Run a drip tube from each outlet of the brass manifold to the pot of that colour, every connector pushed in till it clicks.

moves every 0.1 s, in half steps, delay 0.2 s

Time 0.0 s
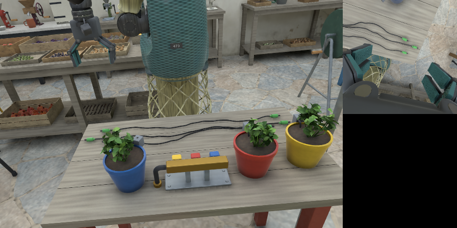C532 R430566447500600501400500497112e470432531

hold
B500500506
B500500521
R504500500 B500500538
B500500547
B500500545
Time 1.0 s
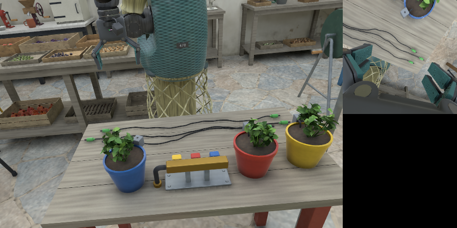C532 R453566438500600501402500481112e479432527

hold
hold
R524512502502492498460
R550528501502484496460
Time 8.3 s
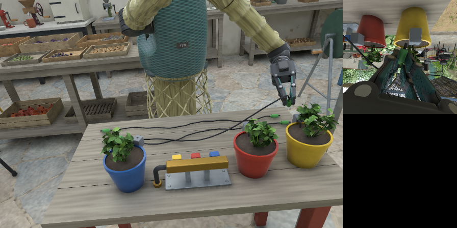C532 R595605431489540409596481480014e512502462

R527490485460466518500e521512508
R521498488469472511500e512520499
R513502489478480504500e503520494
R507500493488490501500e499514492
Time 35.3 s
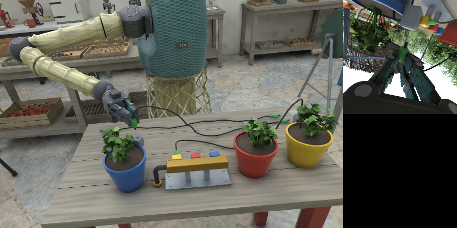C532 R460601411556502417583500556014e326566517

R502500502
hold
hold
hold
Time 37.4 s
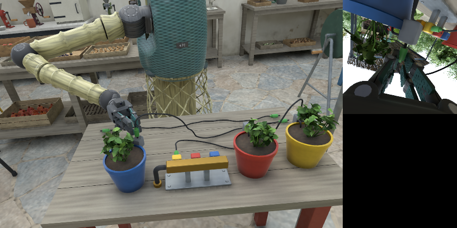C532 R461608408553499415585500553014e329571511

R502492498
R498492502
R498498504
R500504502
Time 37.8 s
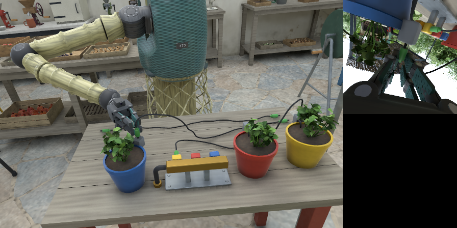C532 R461608408553501415585500553014e329571511

R500510500
R502514500
hold
hold
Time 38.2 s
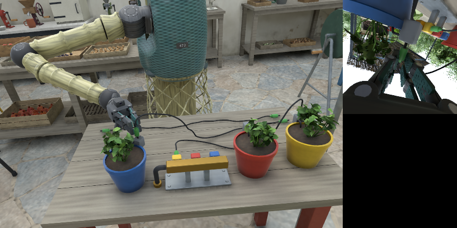C532 R461608408553499415585500553014e329571511

R500504500
R500496500
R504492500
R506490499
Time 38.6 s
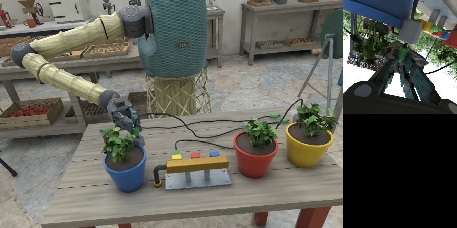C532 R461608408553499415585500553014e329571511

R506492499
hold
hold
hold
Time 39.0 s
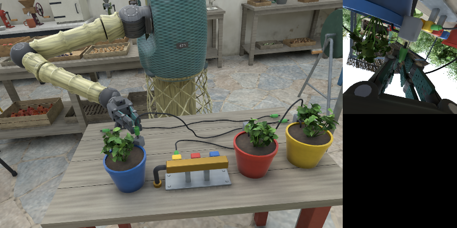C532 R461606408553500415585500553014e329570511

R500502500
R500506498
R500508500
R502506500
R502506500
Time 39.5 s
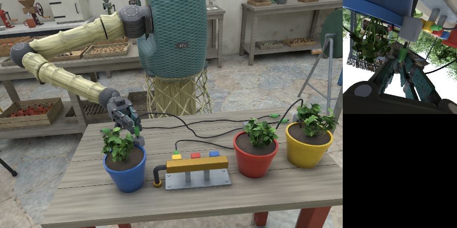C532 R461607408553500415585500553014e329570511

R500506500
R500508500
R500510500
hold
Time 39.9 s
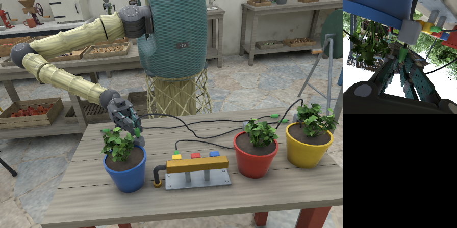C532 R461608408553500415585500553014e329571511

hold
hold
R500512500
R500518500
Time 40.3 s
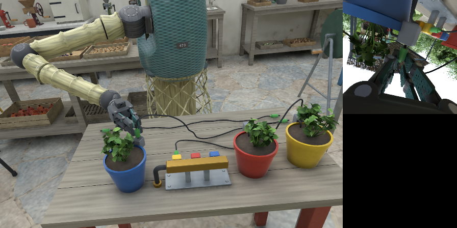C532 R461609408553499415585500553014e329571510

R500522500
R500526500
R500532498
R502532498
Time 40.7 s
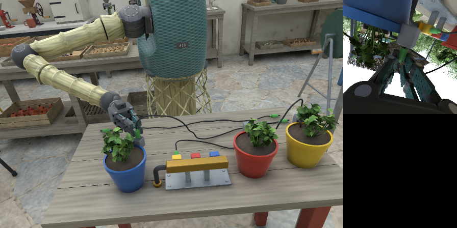C532 R461610408553498415585500553014e329572510

hold
hold
R502528496
hold
hold
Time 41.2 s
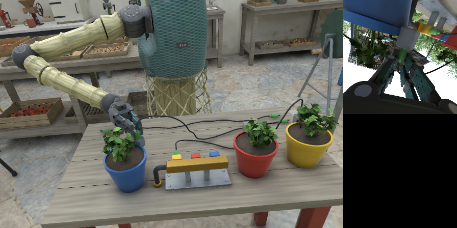C532 R461611408553496415585501553014e330573510

R502518496
R502510496
R500504498
R502500498504500502519
hold
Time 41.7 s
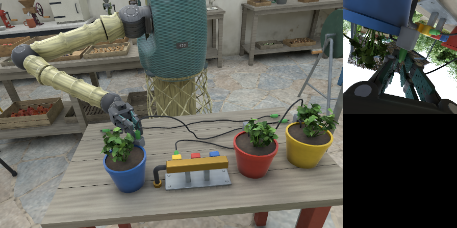C532 R461611408553498415585500553014e330572510

R502500498502500502500
hold
hold
R500500502
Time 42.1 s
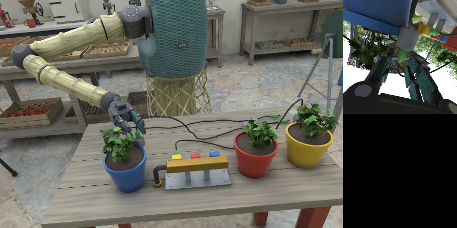C532 R461611407553500415585500553034e330572510

Re500506504
hold
hold
R490500521
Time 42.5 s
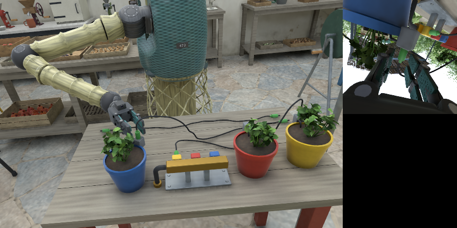C532 R461611408553500415585500553034e329572510

R487500546500494502500
R519498566503478512500
R562496572504462522500
R599498560495450531500
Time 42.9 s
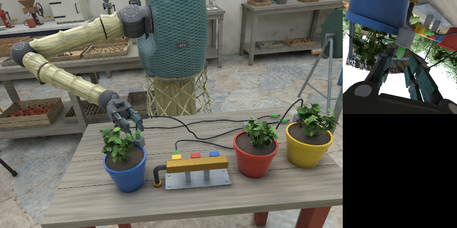C532 R460611414556501417583501556034e327570514

R614502549482446536500
R617504538472444537500
R612504535465442536500
R612504531461442534500
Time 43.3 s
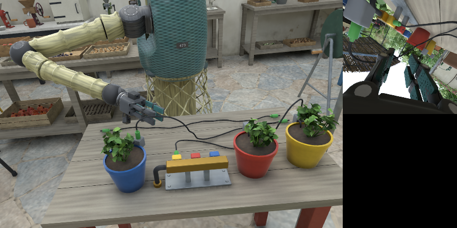C532 R480611427580512441556523580034e328569512

R610506529459444534500
R607506527457444533500
R605508525457442531500
R601510526459442528500
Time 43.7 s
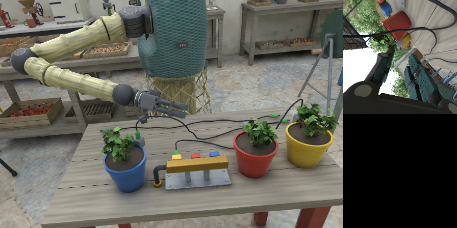C532 R503612433594521473511556582034e338573495

R599508524459444528500
R597508524456444527500
R595510522456444525500
R593510523458444524500
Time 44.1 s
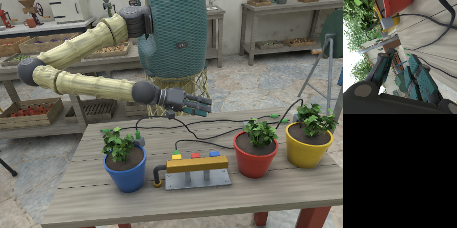C532 R525614439593537505467576555034e354578475

R593510521458442524500e621484407
R593512521458442524500e628484414
R591514521458442522500e637476422
R591512521458442522500e643460427
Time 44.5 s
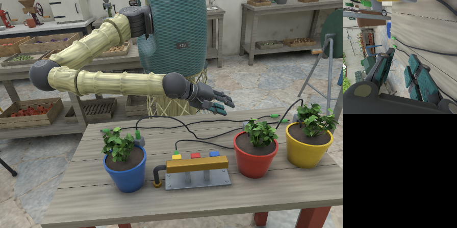C532 R545616444578557527439579508034e378576455

R591514521458442522500e650452434
R590514519458442522500e655450446
R588516519460442522500e659448458
R586520519460442522500e664452471
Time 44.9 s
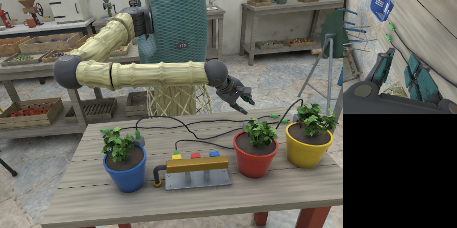C532 R564619449553577536436564457034e409569439

R586524517460442520500e663454483
R588524515458440520500e662448493
R586532517458440520500e663454505
R582532516460442520500e652460517
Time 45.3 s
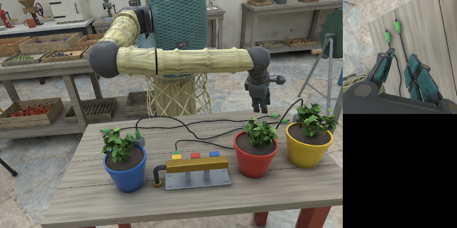C532 R583624452525593528457536417034e444559432

R576532514464446518500e643460526
R560532512471458515500e609476525
R541520506479472510500e576488520
R520508502488486503500e535490510
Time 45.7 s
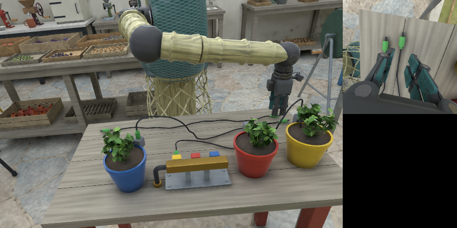C532 R600631456503600507494507400034e477550436

R506506503
hold
hold
hold
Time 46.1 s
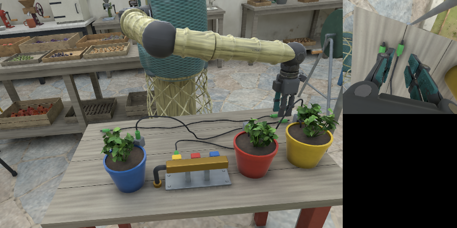C532 R604633457500600500503500400034e487548439

hold
R498500500
hold
R498500502
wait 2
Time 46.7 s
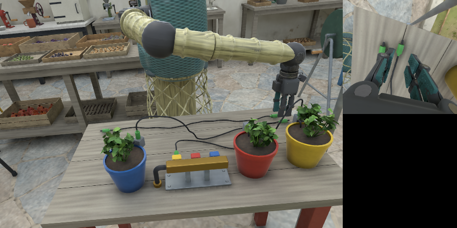C532 R604633457500600500503500400034e487548438

hold
R500516502
R500532504500498500500
R500542504
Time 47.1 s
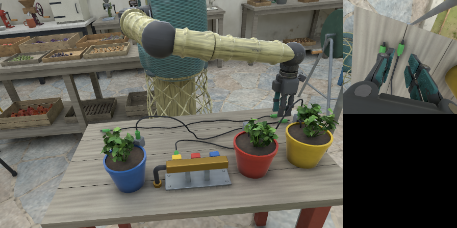C532 R604633457500600500503500400034e487548438

R498540504500498500500e504528500
R498536502e500528500
R500530500
R500516500
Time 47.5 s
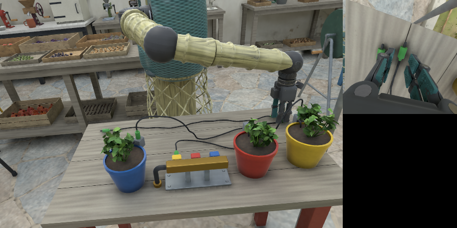C532 R603642458500600500505500400034e488552439

hold
hold
R500500500500500500466
hold
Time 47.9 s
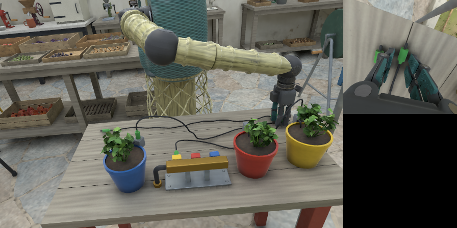C532 R603645458500600500505500400034e488555439

hold
hold
hold
hold
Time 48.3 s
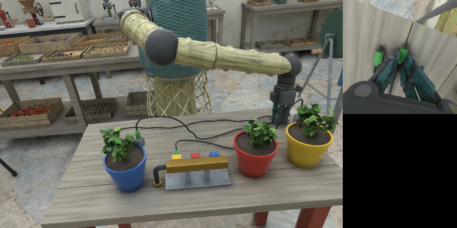C532 R603645458500600500505500400014e488555439

R498472500e498488498
R492444497500504500500e485474495
R465426490500518500500e459458488
R432426481500534500500e426452481
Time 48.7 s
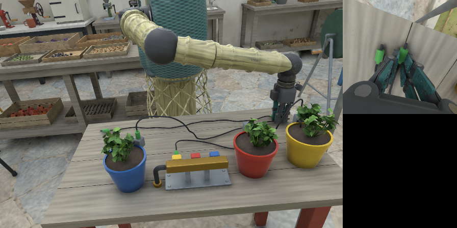C532 R603641457500600500504500400014e488554439

R404436470502546500500e403452480
R390454465502554502500e388462481
R385466461502558502500e382470486
R383474460502558502500e383474492
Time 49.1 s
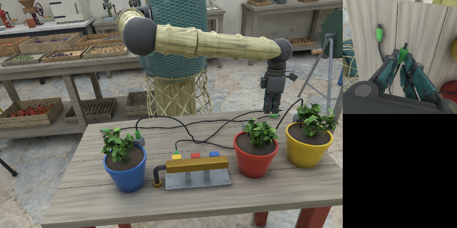C532 R587627453501600500477500403014e473544435

R379480456502560502500e381476498
R380486450502562502500e378486503
R384496444502562502500e386490508
R389504435502562502500e391496511
